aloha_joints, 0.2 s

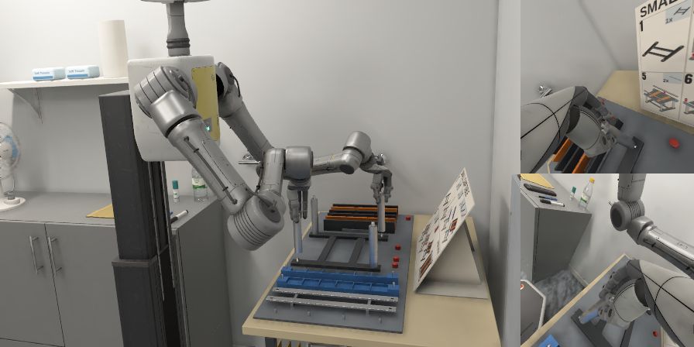R joints 36 21 -71 124 45 -71 -4, 347 112 172, 0 0 -100, -15 99 0, 15, tips 16 35 134, 27 64 136, 6 68 135, -11 61 131. L joints 19 26 -25 100 -5 -99 79, 613 352 159, 0 0 -100, -59 -81 0, 16, tips 16 -33 134, 26 -63 135, 7 -66 135, -11 -60 131. Torso joints 905. Base. Camera 578 -1435 687, -21 95 -23, 98 20 -6
[0.330, 0.460, -0.434, 1.737, -0.085, -1.723, 1.382, 0.15, 0.016, -0.033, 0.134, 0.026, -0.063, 0.135, 0.007, -0.066, 0.135, -0.011, -0.060, 0.131, 0.621, 0.360, -1.236, 2.160, 0.777, -1.236, -0.072, 0.15, 0.016, 0.035, 0.134, 0.027, 0.064, 0.136, 0.006, 0.068, 0.135, -0.011, 0.061, 0.131, 0.905, 0.000, 0.000, 0.000]

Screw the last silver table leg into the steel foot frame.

[0.331, 0.460, -0.434, 1.738, -0.085, -1.723, 1.382, 0.00, 0.013, -0.059, 0.123, 0.023, -0.047, 0.128, 0.006, -0.055, 0.130, -0.011, -0.060, 0.131, 0.605, 0.345, -1.255, 2.132, 0.752, -1.213, -0.082, 0.00, 0.018, 0.063, 0.123, 0.023, 0.046, 0.129, 0.006, 0.058, 0.131, -0.011, 0.061, 0.132, 0.905, 0.000, 0.000, 0.000]
